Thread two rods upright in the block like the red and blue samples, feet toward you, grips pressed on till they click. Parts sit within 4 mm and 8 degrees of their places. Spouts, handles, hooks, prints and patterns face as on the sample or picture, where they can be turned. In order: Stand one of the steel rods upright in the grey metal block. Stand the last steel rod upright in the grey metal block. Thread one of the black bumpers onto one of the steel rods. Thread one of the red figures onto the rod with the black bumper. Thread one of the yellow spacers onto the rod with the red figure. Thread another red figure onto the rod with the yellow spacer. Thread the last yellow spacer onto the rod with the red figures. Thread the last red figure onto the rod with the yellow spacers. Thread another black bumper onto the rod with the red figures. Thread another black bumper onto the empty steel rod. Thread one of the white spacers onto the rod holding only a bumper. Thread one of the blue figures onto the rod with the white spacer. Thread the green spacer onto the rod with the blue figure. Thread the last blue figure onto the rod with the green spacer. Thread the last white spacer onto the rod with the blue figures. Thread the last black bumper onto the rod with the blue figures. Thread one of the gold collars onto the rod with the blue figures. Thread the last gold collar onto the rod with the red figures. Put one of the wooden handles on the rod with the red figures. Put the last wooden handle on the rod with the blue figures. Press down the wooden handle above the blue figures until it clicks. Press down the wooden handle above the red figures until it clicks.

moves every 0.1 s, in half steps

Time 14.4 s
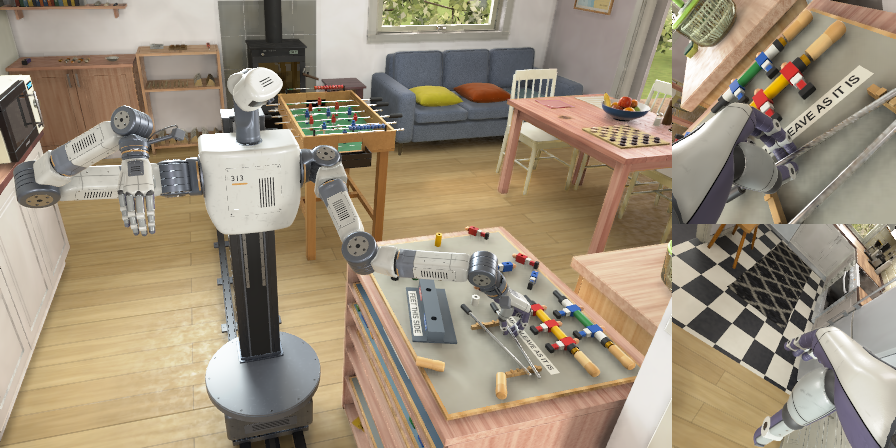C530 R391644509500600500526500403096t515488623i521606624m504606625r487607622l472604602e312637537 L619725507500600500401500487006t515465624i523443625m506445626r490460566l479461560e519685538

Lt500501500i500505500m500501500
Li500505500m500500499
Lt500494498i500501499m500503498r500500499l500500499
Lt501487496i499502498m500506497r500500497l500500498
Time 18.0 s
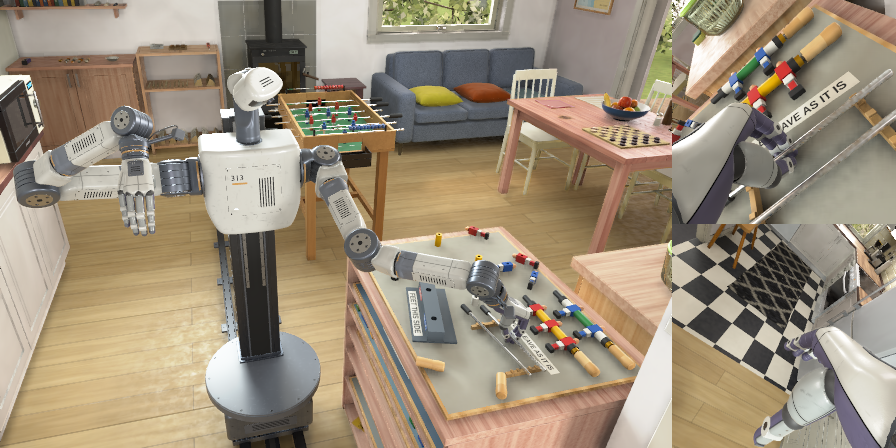C530 R391644509500600500526500403096t515488623i521606624m504606625r487607622l472604602e312637537 L617726501500600500403500476000t516459623i523446625m507448625r490457556l478458551e521683538

Lt499511501i500490501m500488501r500501505l500501504
L500500500r500501503l501503504
Lr500499504l501502505
hold
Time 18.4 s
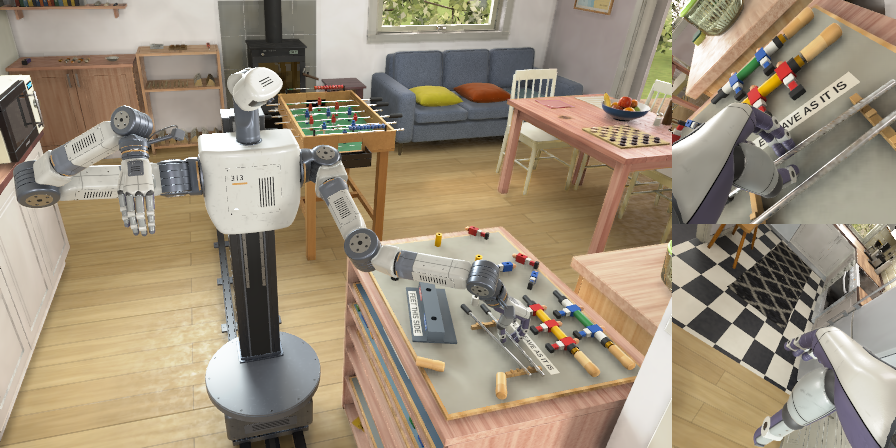C530 R391644509500600500526500403096t515488623i521606624m504606625r487607622l472604602e312637537 L617726501500600500403500476018t515469624i523436626m507436626r490459562l479461557e521683538

Lt500501500r500500503
Lr500500502l500500501
Ll500500501
Lr500501501
Lr500501501
L499500505
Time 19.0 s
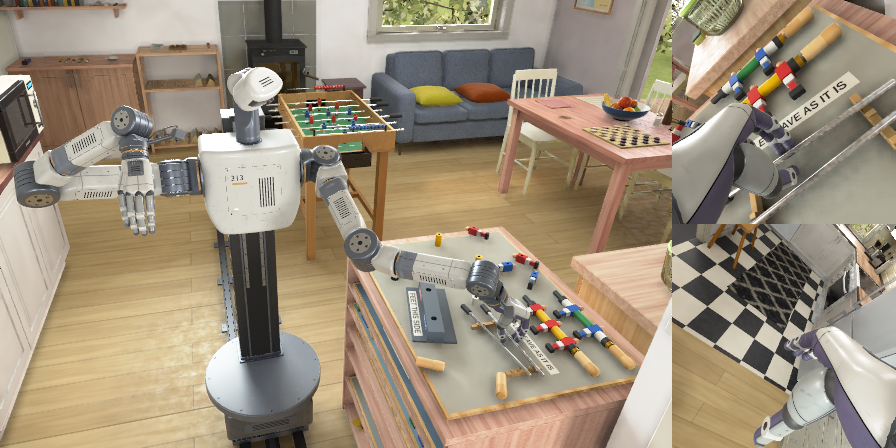C530 R391644509500600500526500403096t515488623i521606624m504606625r487607622l472604602e312637537 L617726501500600500403500476019t515470624i523436626m507436626r490460566l478461559e521683538

L496496516497498499500
L493494525497496499500
L494494526497494499500
L495496519
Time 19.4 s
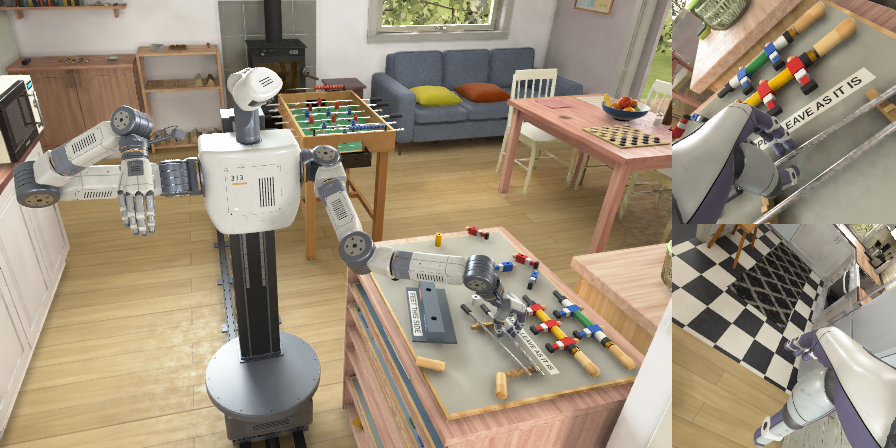C530 R391644509500600500526500403096t515488623i521606624m504606625r487607622l472604602e312637537 L616725506500600498404500473019t515470624i523436626m507436626r490460566l478461559e518685537

L497498511
hold
hold
Lt500496500i500506499m500506499
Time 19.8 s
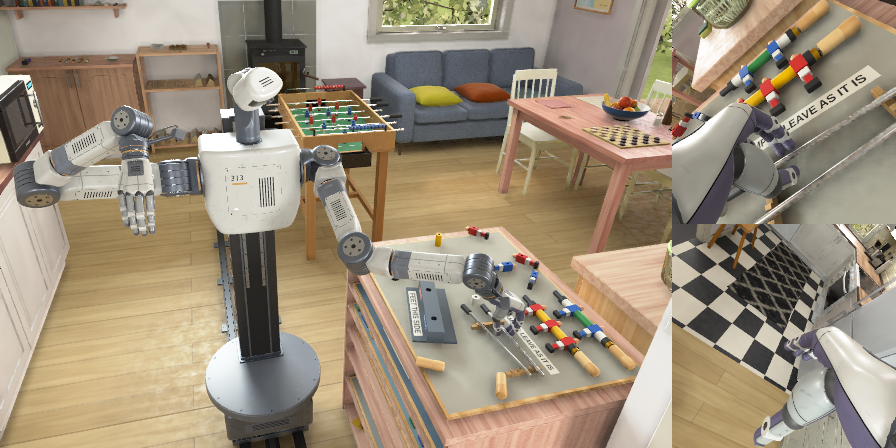C530 R391644509500600500526500403096t515488623i521606624m504606625r487607622l472604602e312637537 L615724506500600498404500473018t515470624i523437626m507436626r490460566l478461559e517685537

hold
Lt500496500i500506500m500505500
Lt500496500i500504500m500504500
Li500505500m500505500
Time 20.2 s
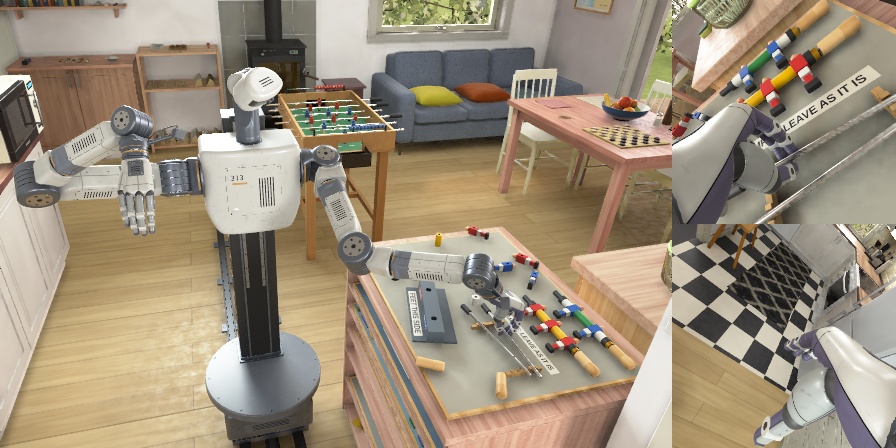C530 R391644509500600500526500403096t515488623i521606624m504606625r487607622l472604602e312637537 L615724506500600498404500473007t515465624i524443626m507443625r490460566l478461559e517685537

Lt500496500i500505500m500505500
Lt500498499i500501499m500501499
Lt500493498i499503498m499503498r500500499l501500499
Lt501488496i498505498m499505497r500500497l501500497
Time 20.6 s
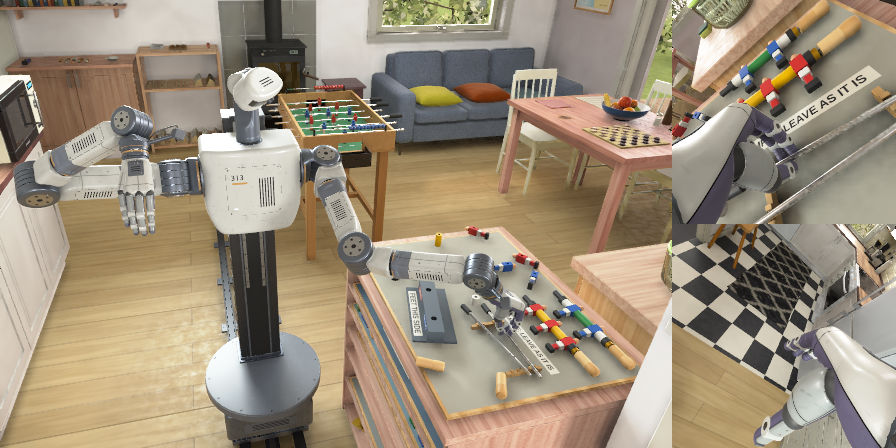C530 R391644509500600500526500403096t515488623i521606624m504606625r487607622l472604602e312637537 L615725506500600498404500473004t515464624i524445625m506444625r490460565l479461559e517685537

Lt501488496i499506498
Lt501488496i499507498m500507497r500500497l501500497
L500500500r500500497
Ll500500498
Lr500500497l500500498
hold
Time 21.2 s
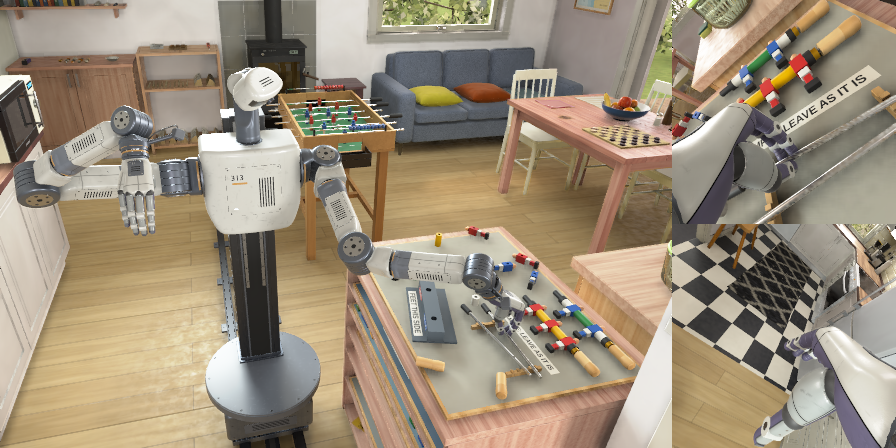C530 R391644509500600500526500403096t515488623i521606624m504606625r487607622l472604602e312637537 L615725506500600498404500473003t515463624i524445626m507445625r490460560l479461554e517685537

L500492500r500499497l500499498
L500478500
L500462500e496476489
L500452500t502488496r499499499l500499499e497472488
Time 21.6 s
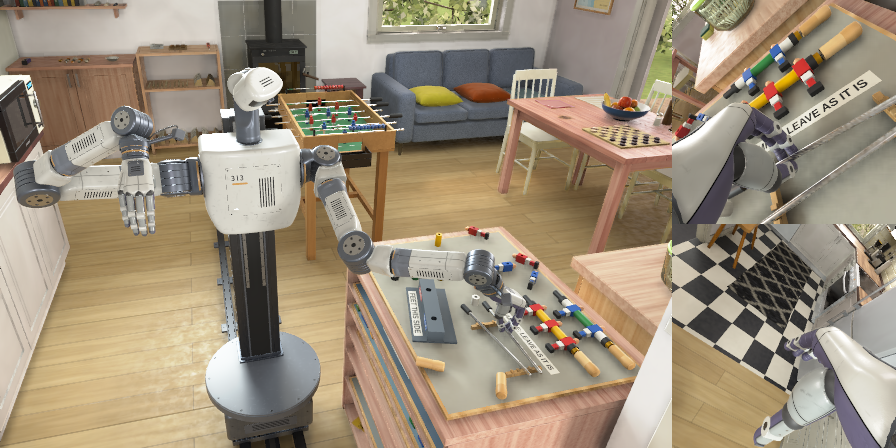C530 R391644509500600500526500403096t515488623i521606624m504606625r487607622l472604602e312637537 L615722506500600498404499473003t515463624i524445626m507445625r490459558l479460552e517683536

L499452498
L500460500
L501474502r500499499l500499499
hold
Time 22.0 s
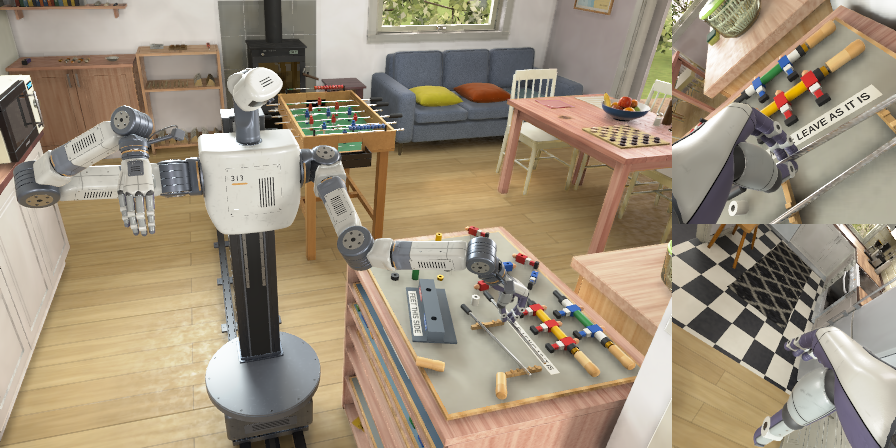C530 R391644509500600500526500403096t515488623i521606624m504606625r487607622l472604602e312637537 L615712506500600498404499473003t515463624i524445626m507445625r490458557l478459552e517679534

L500496500
hold
hold
L502492508496496500500
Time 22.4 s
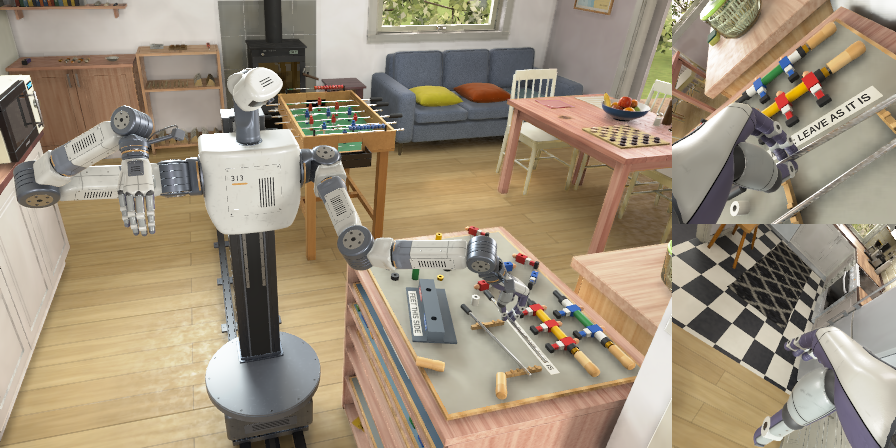C530 R391644509500600500526500403096t515488623i521606624m504606625r487607622l472604602e312637537 L615712506500600498404500473003t515463624i524445626m507445625r490458556l478458551e517679534

L505482520490494499500
L511470542488492500500
L515462558490490503500
L520458567493490504500
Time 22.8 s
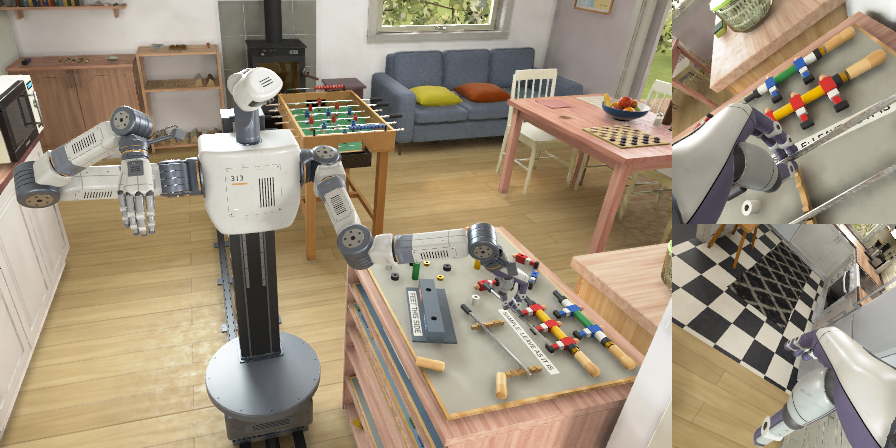C530 R391644509500600500526500403096t515488623i521606624m504606625r487607622l472604602e312637537 L617706514500600491405497468003t516463624i524445626m507445625r490458556l478458551e517677534

L517462562495492503500
L513470550495494503500
L508480534497496502500
L506490518
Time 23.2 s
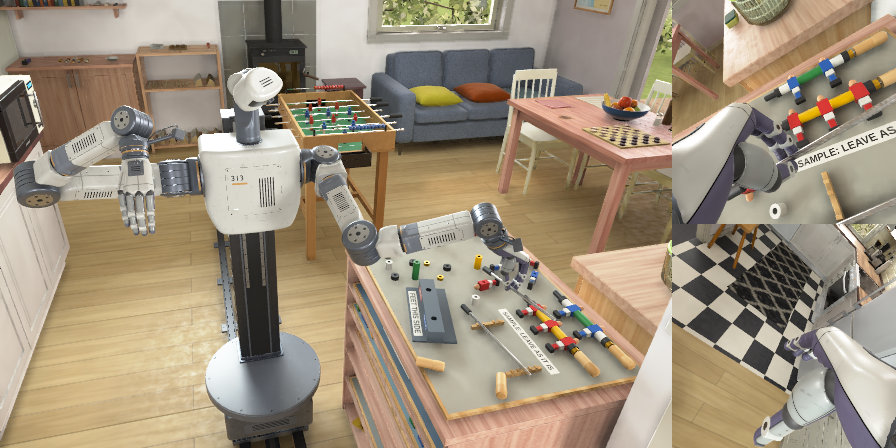C530 R391644509500600500526500403096t515488623i521606624m504606625r487607622l472604602e312637537 L620700525498599487407494463003t516463624i524445626m507445625r490458556l478458551e520675534

hold
hold
B499500499
B495500492
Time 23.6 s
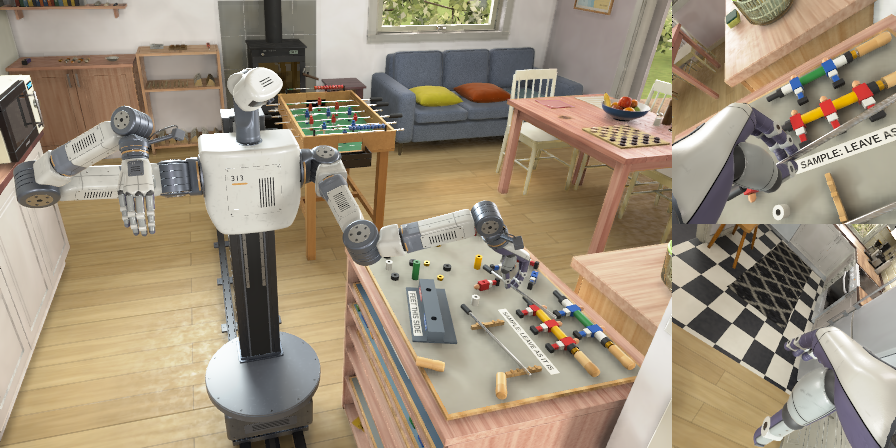C530 R391644509500600500526500403096t515488623i521606624m504606625r487607622l472604602e312637537 L621700525498599487407494463003t516463624i524445626m507445625r490458556l478458551e520675534

B487500478
B478500462
R494498506 B470500449
B463498439
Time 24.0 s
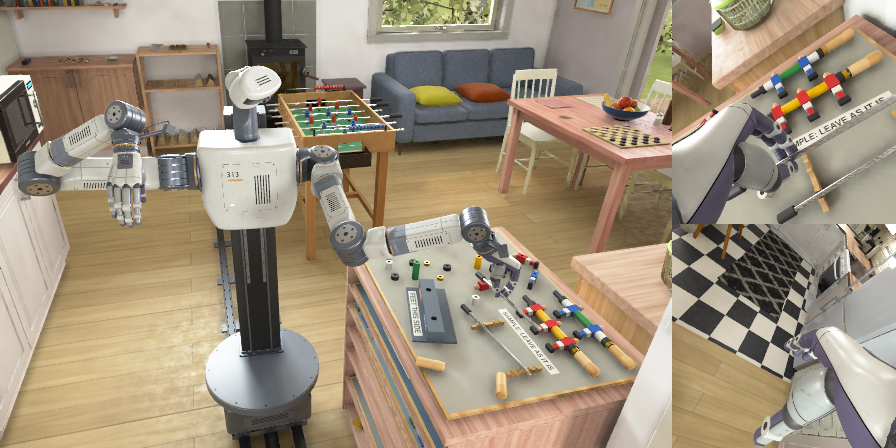C530 R378644522500600500515500401096t515488623i521606624m504606625r487607622l472604602e303637559 L608700514497599488404494473003t516463624i524445626m507445625r490458556l478458551e509675534

B460495433
B459494430
B461493433
B465491438
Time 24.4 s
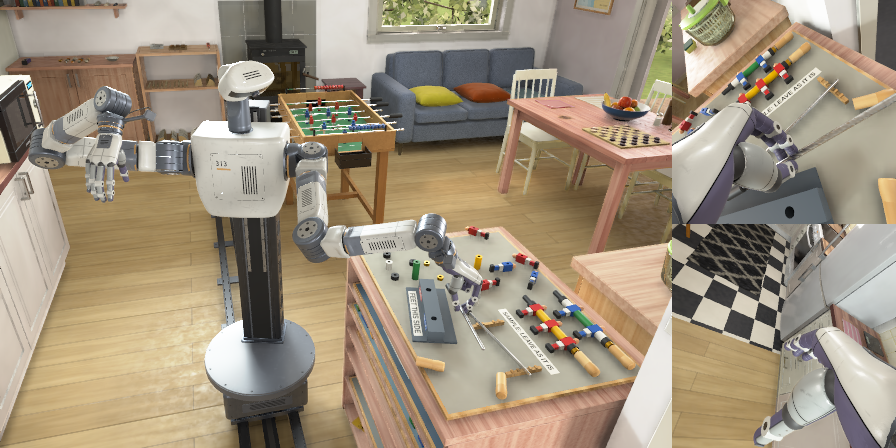C530 R354644553500600500495500400096t515488623i521606624m504606625r487607622l472604602e288637604 L577699498495599488400494494003t516463624i524445626m507445625r490458556l478458551e485675537

B470490447
B478492460
B486494474
hold
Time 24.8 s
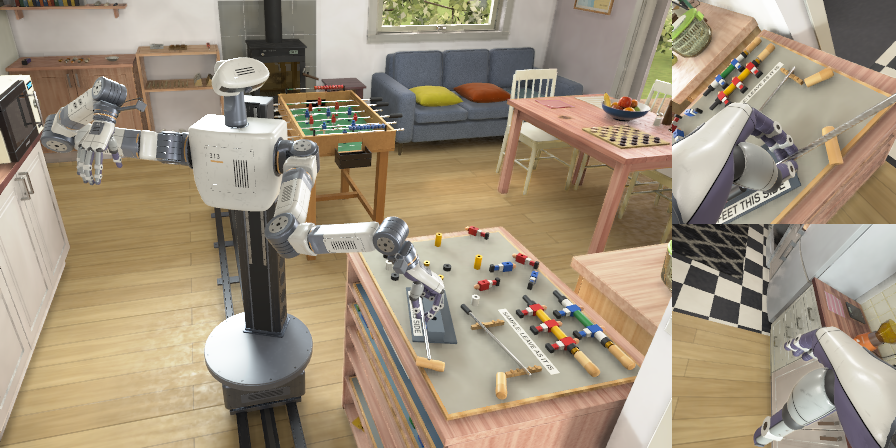C530 R340644575500600500482500402096t515488623i521606624m504606625r487607622l472604602e282637633 L554699490493599489400494507003t516463624i524445626m507445625r490458556l478458551e468675541

hold
hold
hold
hold
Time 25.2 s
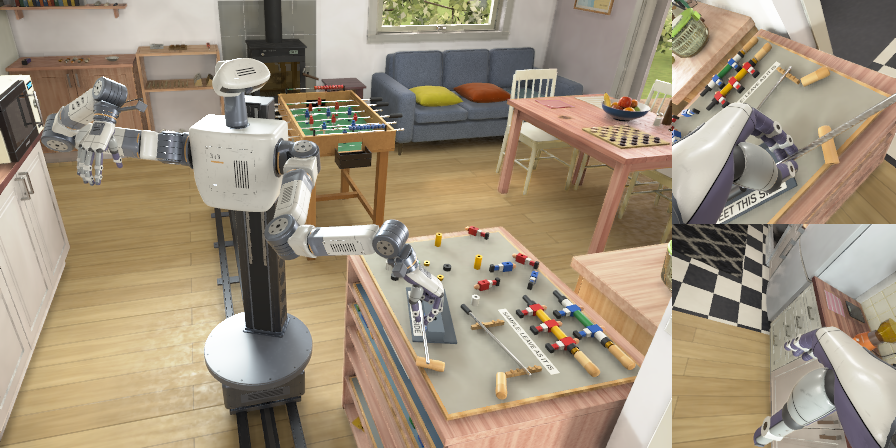C530 R341644573500600500482500402096t515488623i521606624m504606625r487607622l472604602e282637633 L555700489493599489400494507003t516463624i524445626m507445625r490458556l478458551e468675541

hold
hold
hold
L515490519498498501500
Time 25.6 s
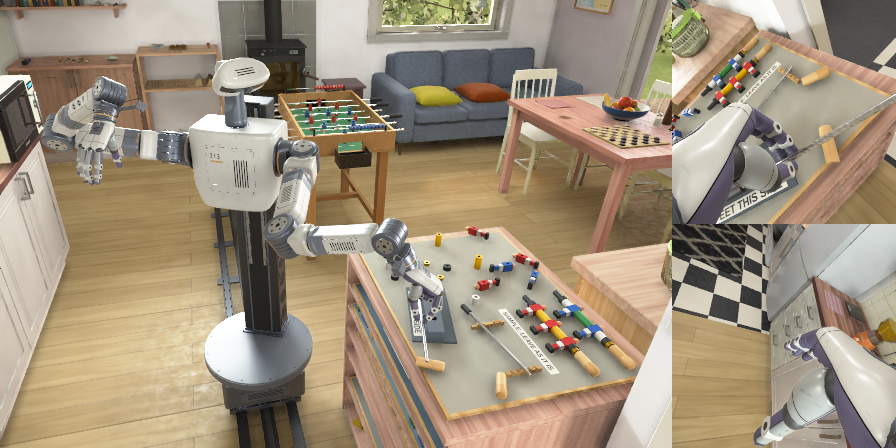C530 R341644574500600500482500402096t515488623i521606624m504606625r487607622l472604602e282637633 L555700490493599489400494507003t516463624i524445626m507445625r490458556l478458551e468675541

L529480543494494501500
L544478569487492501500
L552486586481490499500
L552504595476490495500
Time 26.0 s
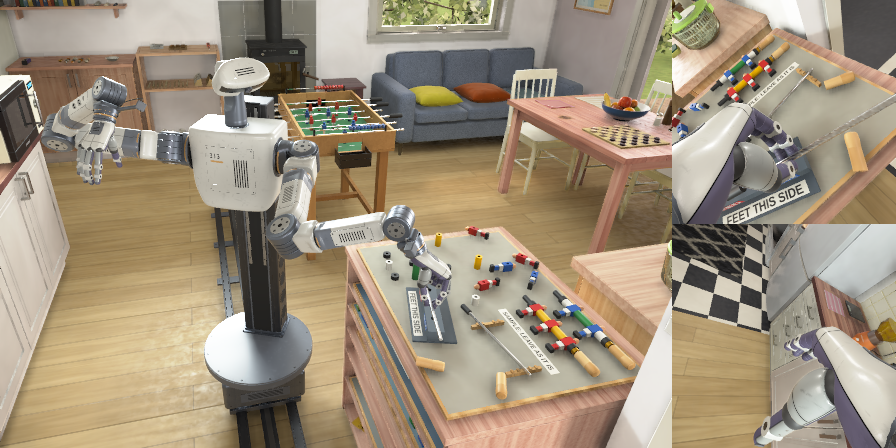C530 R341644574500600500482500402096t515488623i521606624m504606625r487607622l472604602e282637633 L563696502493598480400494502003t516463624i524445626m507445625r490458556l478458551e469675541

L544522592473490493500
L528532569477492492500
L515530538485494495500
L506520518494496497500
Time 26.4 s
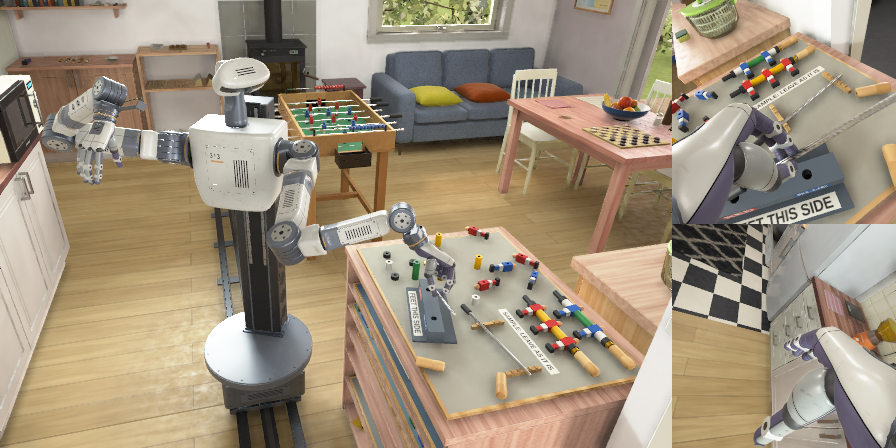C530 R341644574500600500482500402096t515488623i521606624m504606625r487607622l472604602e282637633 L570701516500593464400498497003t516463624i524445626m507445625r490458556l478458551e468682543

hold
hold
hold
hold
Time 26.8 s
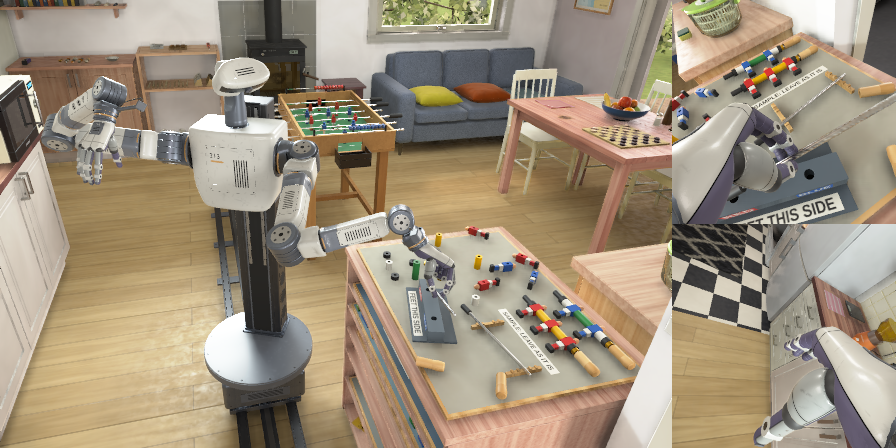C530 R341644574500600500482500402096t515488623i521606624m504606625r487607622l472604602e282637633 L570702517501593463400499496003t515463624i524445626m507445625r490458556l478458551e468683544

L500510500497500499500
L501520502496502500500
L500518504493502500500
L501506506490500499500
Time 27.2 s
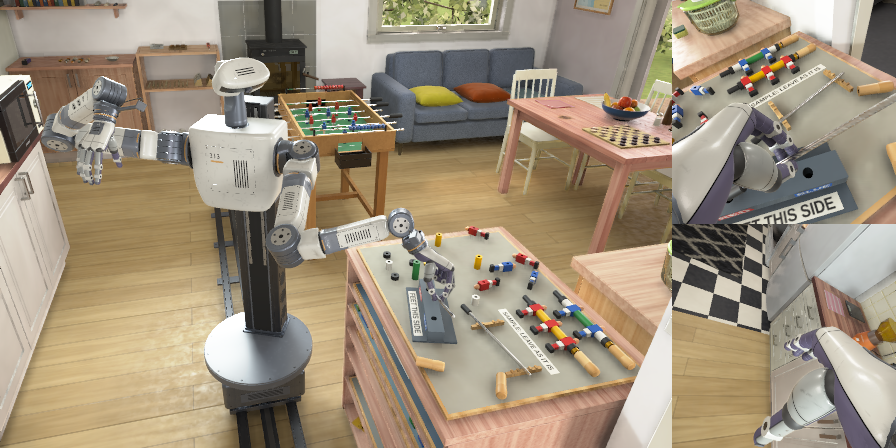C530 R341644574500600500482500402096t515488623i521606624m504606625r487607622l472604602e282637633 L570705517500592461400499497003t515463624i524445626m507445625r490458556l478458551e467685545

L499496510486500499500
L498488513479500500500
L499484519475500501500
L500482521472500500500
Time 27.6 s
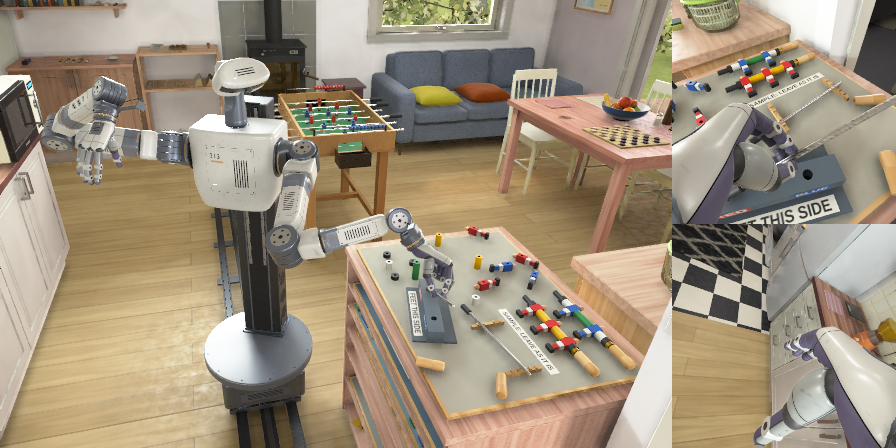C530 R341644574500600500482500402096t515488623i521606624m504606625r487607622l472604602e282637633 L570704519501586450400499497003t516463624i524445626m507445625r490458556l478458551e467685545

L500482523470500501500
L499482522469500499500
L500484523469500499500e503496498
L500486523470500501500
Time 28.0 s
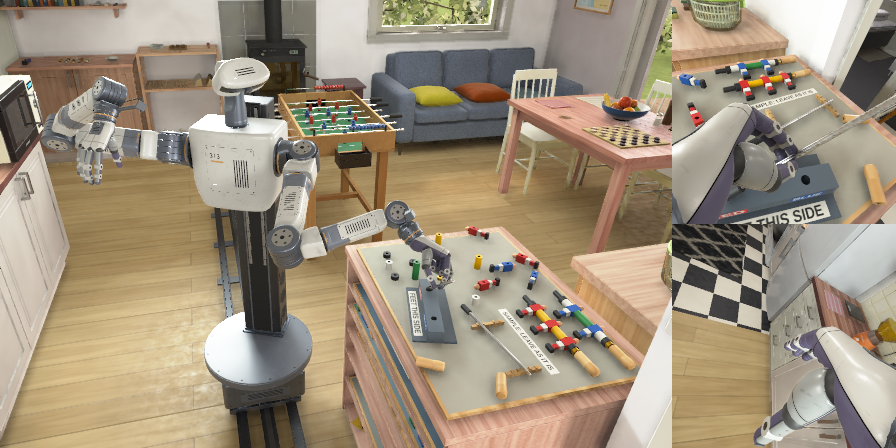C530 R341644574500600500482500402096t515488623i521606624m504606625r487607622l472604602e282637633 L570699524501571430400499497003t515463624i524445626m507445625r490458556l478458551e467685545

L501486525470500501500
L502488527469500499500t502488496i498507497m499506497r500499500
L500488528469500499500
L499488526472500500500
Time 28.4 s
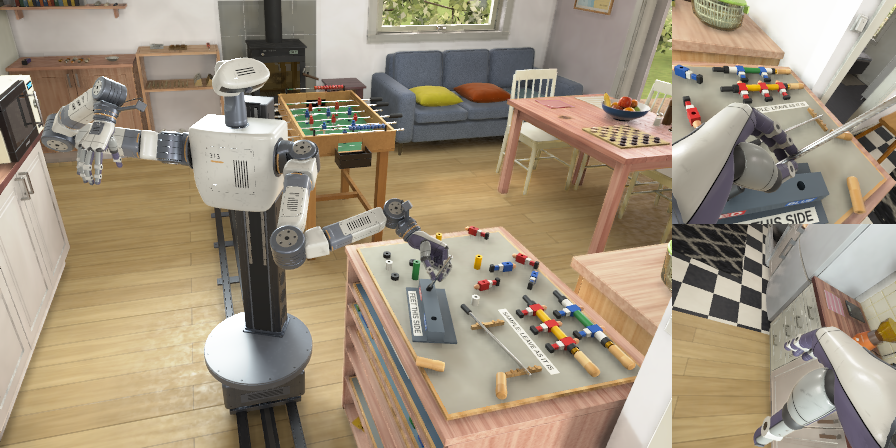C530 R341644574500600500482500402096t515488623i521606624m504606625r487607622l472604602e282637633 L570696529501554416400498497003t515463624i524445625m507445625r490457556l478458551e469686545

L500490521477500500500
L499494514484500500500
L500498507491500501500
hold
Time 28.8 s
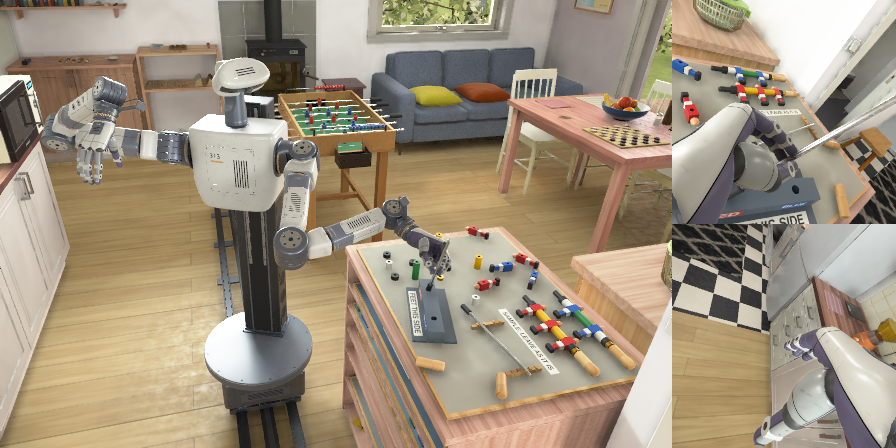C530 R341644574500600500482500402096t515488623i521606624m504606625r487607622l472604602e282637633 L570694532501543410400498498003t515463624i523445625m507445625r490457556l478458551e470687545

hold
hold
L500498507493500500500
L499498514484500500500
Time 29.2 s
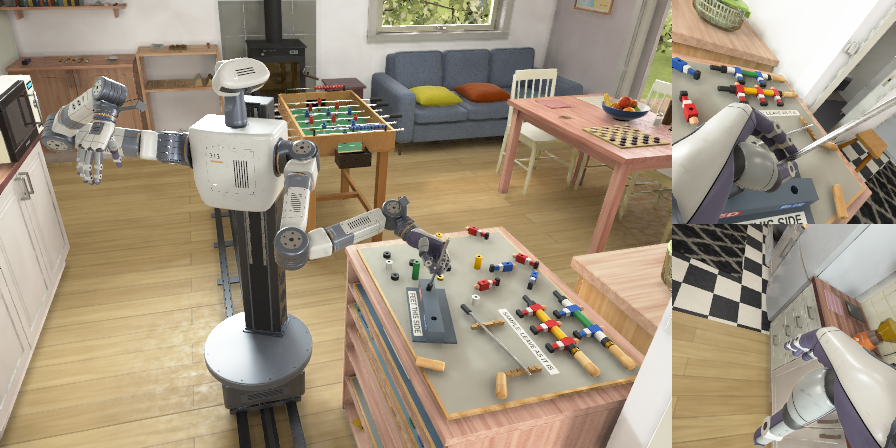C530 R341644574500600500482500402096t515488623i521606624m504606625r487607622l472604602e282637633 L570694533501539408400498498003t515463624i523445625m507445625r490457556l478458551e471687545

L500498523477500500500
L500500528472500500500
L500502528470500501500
L500502528472500500500
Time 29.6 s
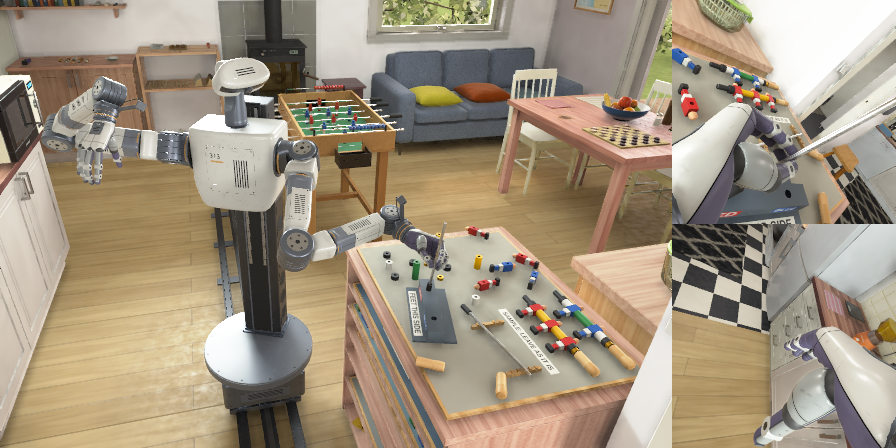C530 R341644574500600500482500402096t515488623i521606624m504606625r487607622l472604602e282637633 L570693538501520402400498498003t515463624i523446625m506445625r490457556l478458551e473689546

L500506528472500500500e517504502
L500510528474500499500e517504502
L499512522479500500500e514506504
L500510516487500501500e511506503
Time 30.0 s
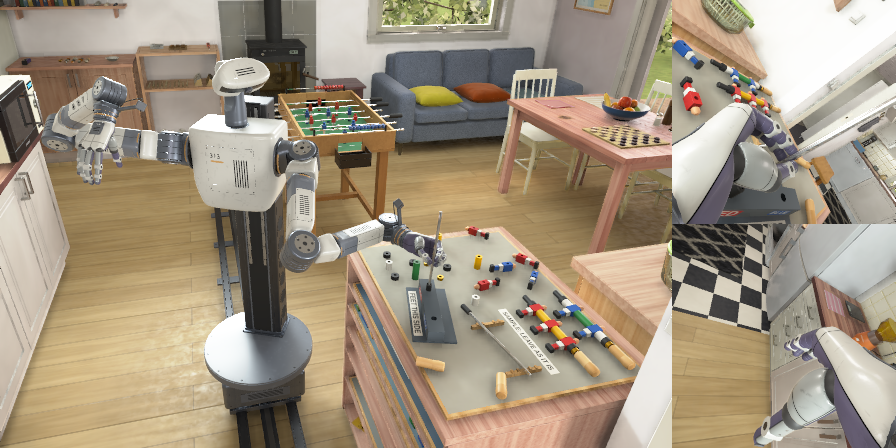C530 R341644574500600500482500402096t515488623i521606624m504606625r487607622l472604602e282637633 L570694543502503400400498498003t515463624i523446625m506445625r490457556l478458551e476690547

L501506509493500500500
hold
hold
hold
L499508503498500501500
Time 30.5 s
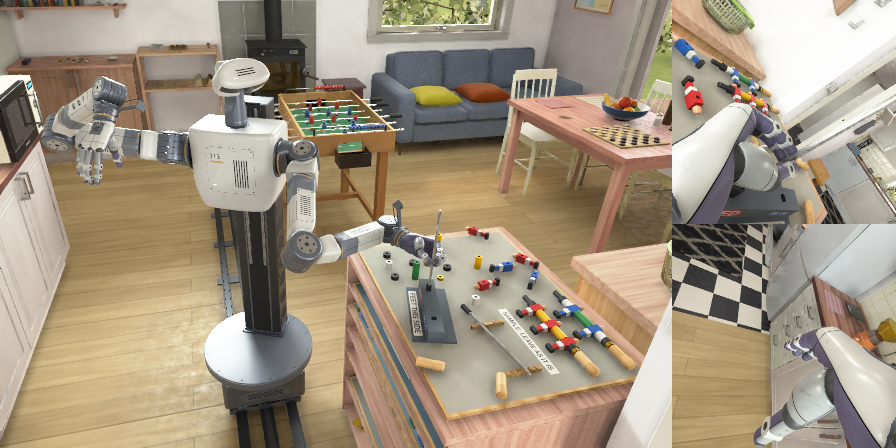C530 R341644574500600500482500402096t515488623i521606624m504606625r487607622l472604602e282637633 L570695544502501400400498498003t515463624i523446625m506445625r490457556l478458551e477691547

L500514504496500500500
L500516504
L500516504497500499500t501491497i499505498m499504498
Lt500497499i500502499m500501499
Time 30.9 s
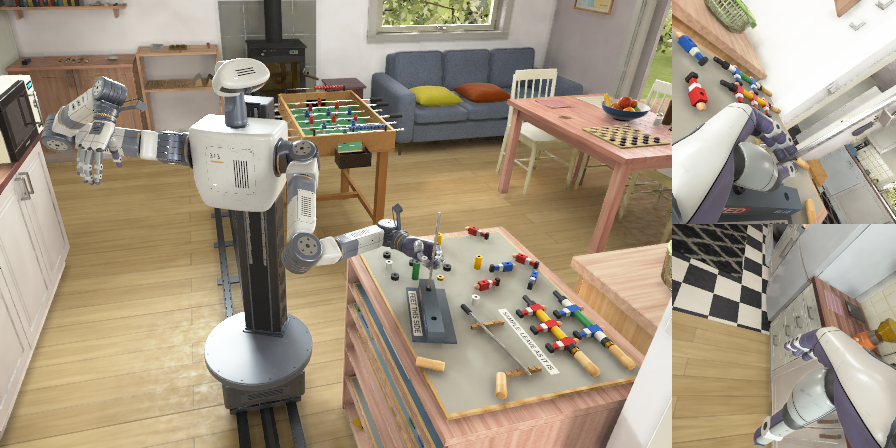C530 R341644574500600500482500402096t515488623i521606624m504606625r487607622l472604602e282637633 L570698545502499400400498498003t515464624i523446625m506445625r490457556l478458551e477693548

Lt500501500i500499500m500499500
Lt500503500i500497500m500497500
Lt500505500i500495500m500495500
Lt500507500i500491500m500492500r500502503l501502502
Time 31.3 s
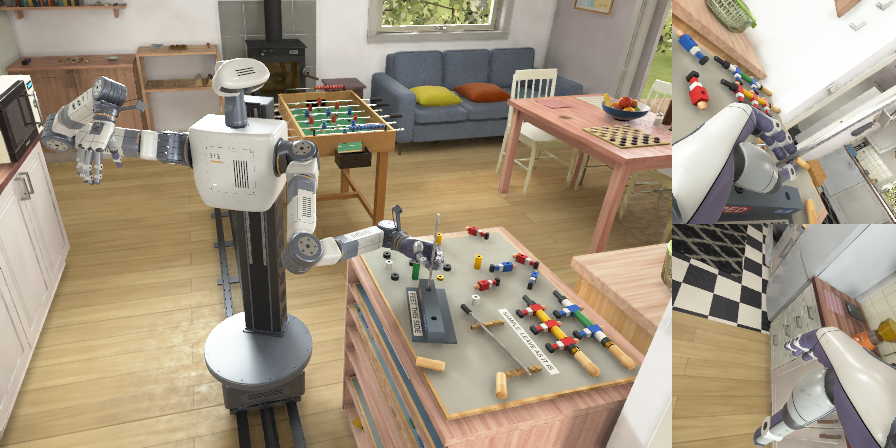C530 R341644574500600500482500402096t515488623i521606624m504606625r487607622l472604602e282637633 L570698545502498400400498498010t515467624i524442625m506442625r490457556l478458551e478693548

Lt500504500r500503504l500501503
Lr500502506l501502506
Li500499500l500501504
Ll500500502
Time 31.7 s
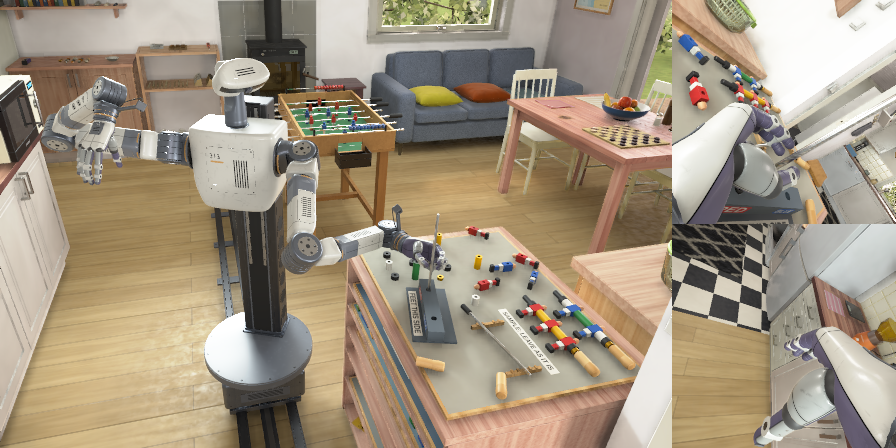C530 R341644574500600500482500402096t515488623i521606624m504606625r487607622l472604602e282637633 L570698545502498400400498498021t515471624i524435625m506435625r490460562l479460556e478693548

Lr500500502l500500502
Lr500500502
Lr500500502
Lr500500502l500500501
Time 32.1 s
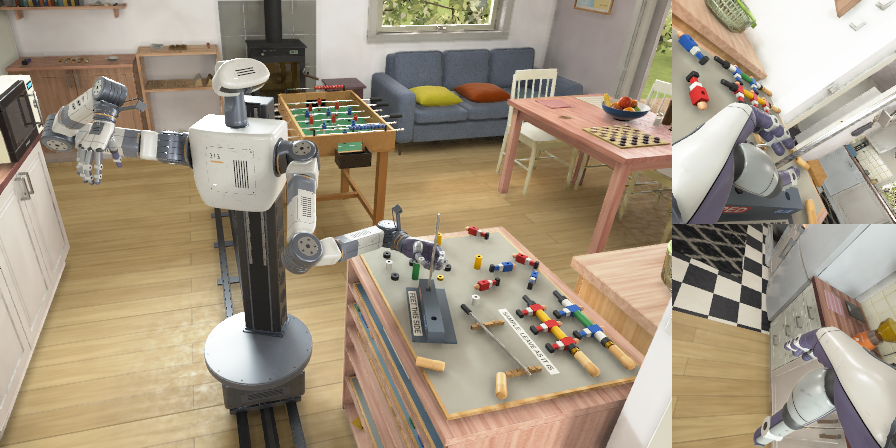C530 R341644574500600500482500402096t515488623i521606624m504606625r487607622l472604602e282637633 L570698545502498400400498498021t515471624i524435625m506435625r490460565l478460558e478693548

hold
L499492510503500501500l501500501
L499478531505500501500
L501454541514498501500t500502500i500499500m500498500
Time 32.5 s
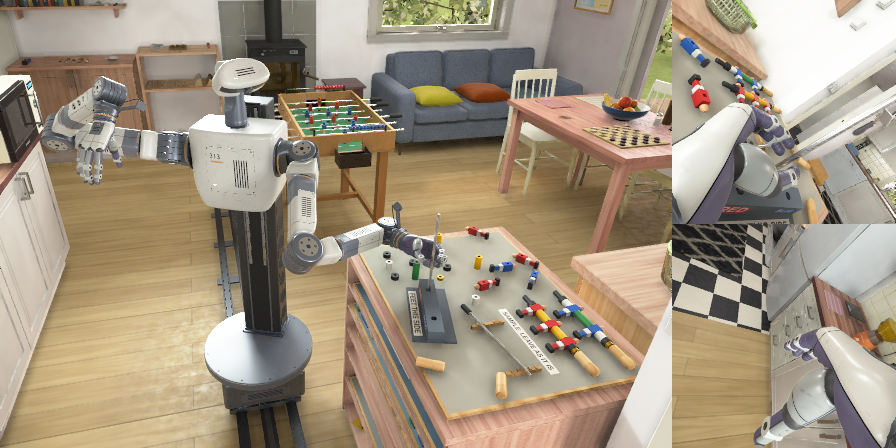C530 R341644574500600500482500402096t515488623i521606624m504606625r487607622l472604602e282637633 L570696548502500400400498498021t515471624i524435625m506435625r490460566l479461559e479693548

L507426540526494501500e529490497
L512414525533492504500t500501500e534482494
L519422510536492507500i500499500e537486497
L528438496538494510500e538492499
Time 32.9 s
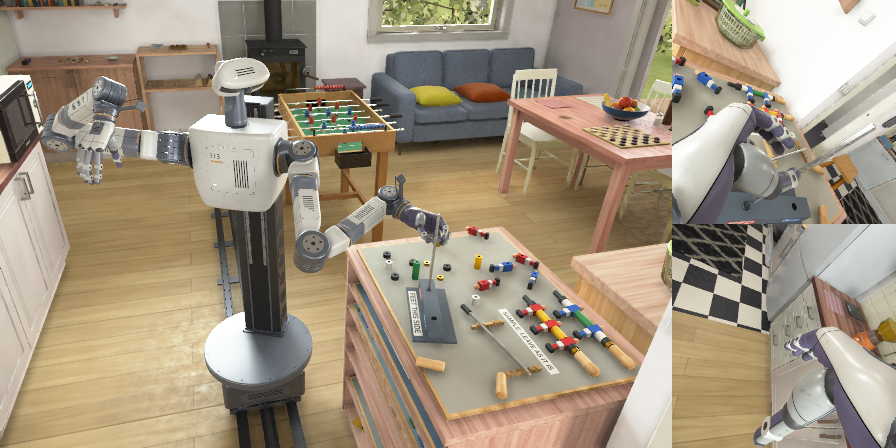C530 R341644574500600500482500402096t515488623i521606624m504606625r487607622l472604602e282637633 L573681553506523403400496493024t515473624i524434625m506434625r490460566l479460559e485691548

L535448484537494511500
L539456480536492514500
L540462473536494514500
L541468467537494516500
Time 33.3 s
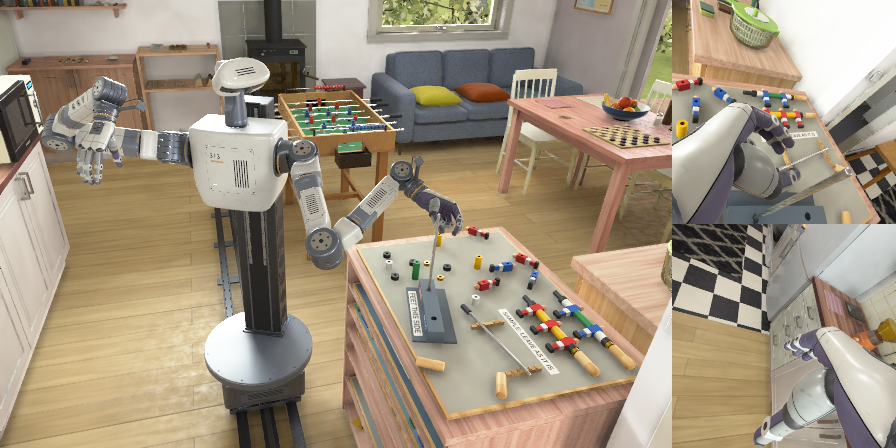C530 R341644574500600500482500402096t515488623i521606624m504606625r487607622l472604602e282637633 L580672550507549413402489486024t515473624i524434625m506434625r490460566l479460559e495688548

L542476462537494516500
L542486457538496513500
L541498451538496510500
L540510445537496509500
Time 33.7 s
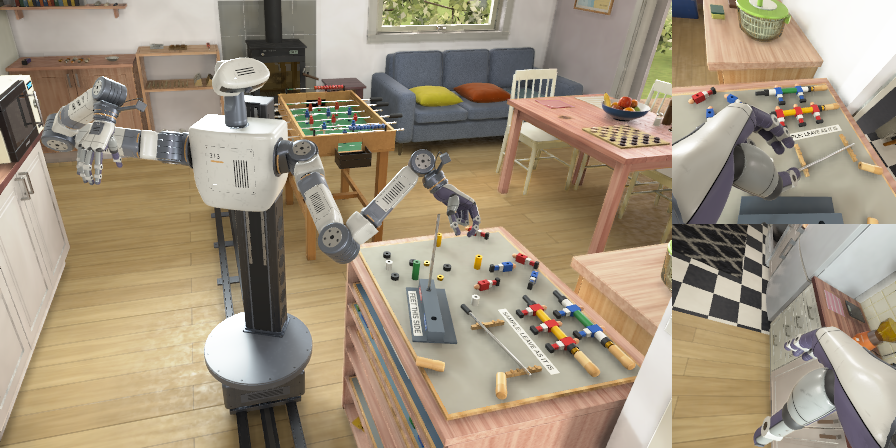C530 R341644574500600500482500402096t515488623i521606624m504606625r487607622l472604602e282637633 L589669541503572430404483479024t515473624i524434625m506433625r490460566l479460559e505685550

L536522438539496508500
L533534430540498505500
L531546426539498503500
L528560424537496500500
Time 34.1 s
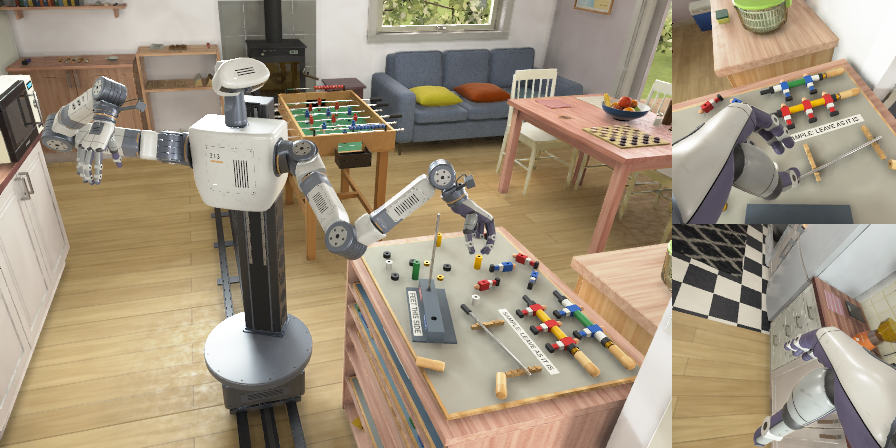C530 R341644574500600500482500402096t515488623i521606624m504606625r487607622l472604602e282637633 L596675530501587451405485473024t515473624i524434625m506433625r490460566l479460559e509684551

L525570419537496497500
L521582421537496497500
L519590425538494499500
L515598438535494501500
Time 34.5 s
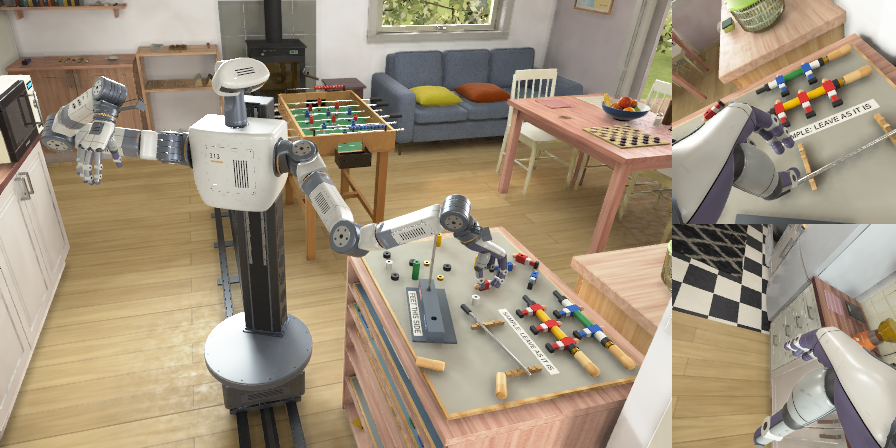C530 R341644574500600500482500402096t515488623i521606624m504606625r487607622l472604602e282637633 L602694512503598481406496466024t515473624i524434625m506433625r490460566l479460559e513682553

L511600455529494502500
L507590473523496503500
L504566486515498503500
L500542496508498502500
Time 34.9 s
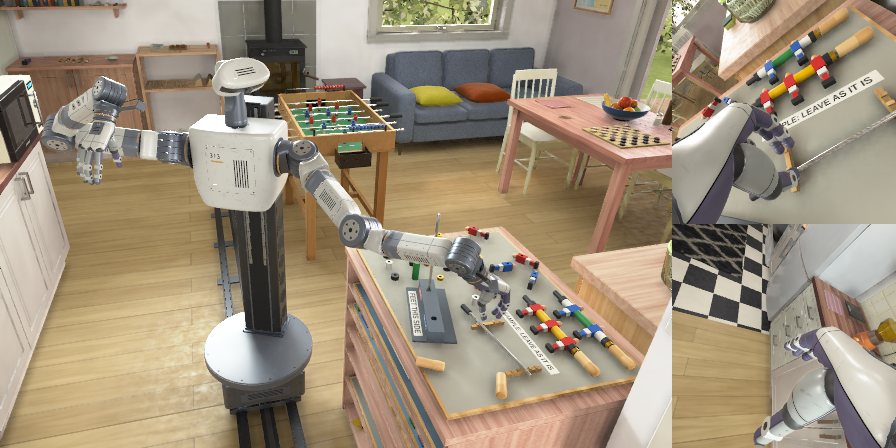C530 R341644574500600500482500402096t515488623i521606624m504606625r487607622l472604602e282637633 L604712507501600500407501463024t515473624i524434625m506433625r490460566l479460559e519677554

hold
hold
L500500500
hold
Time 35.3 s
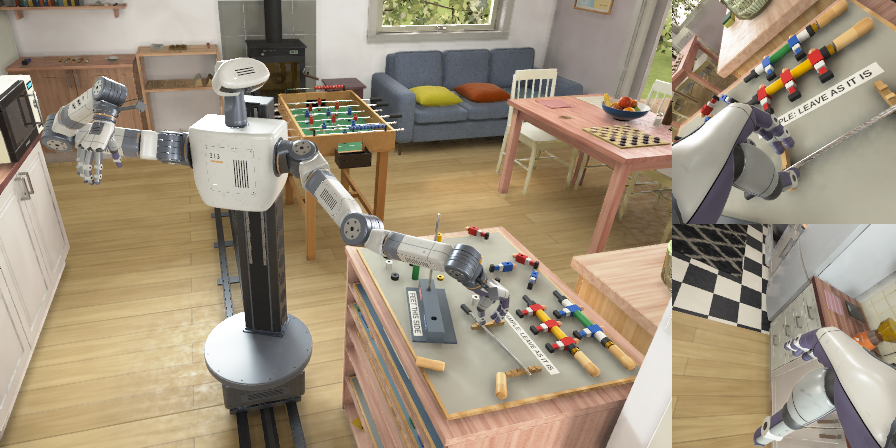C530 R341644574500600500482500402096t515488623i521606624m504606625r487607622l472604602e282637633 L603715506501600501407501462024t515473624i524434625m506433625r490460566l479460559e520677555

L502508499
L502520499
L502532499
L502536499
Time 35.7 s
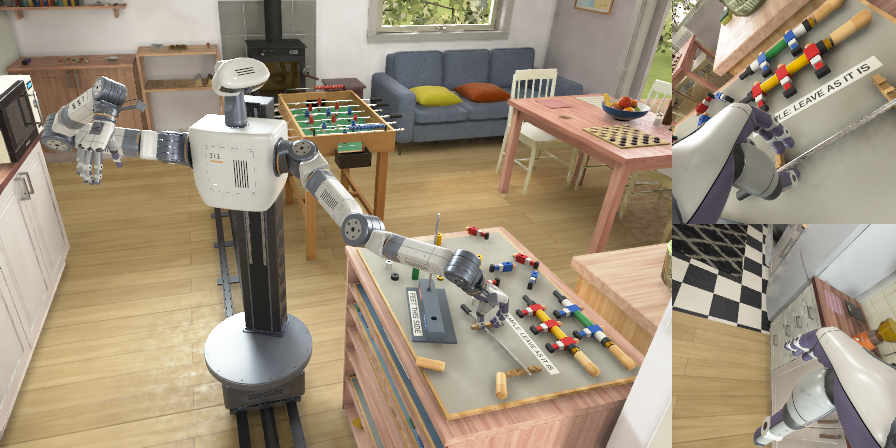C530 R341644574500600500482500402096t515488623i521606624m504606625r487607622l472604602e282637633 L604720506501600501407501462024t515473624i524434625m506433625r490460566l479460559e521678555

L502532499
L500528500
L500520500
hold
